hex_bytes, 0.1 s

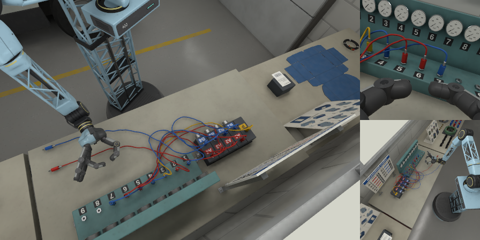R -263 782 171, 60 20 -77, -75 -18 -63, 23, tips 0 -24 158, 30 125 157, 0 22 160, -30 123 159. Base. Camera 907, 6 89 44, 100 -6 0

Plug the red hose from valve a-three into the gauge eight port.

7DB85E797880783769D8F800800800800800800800800800800800800800800800
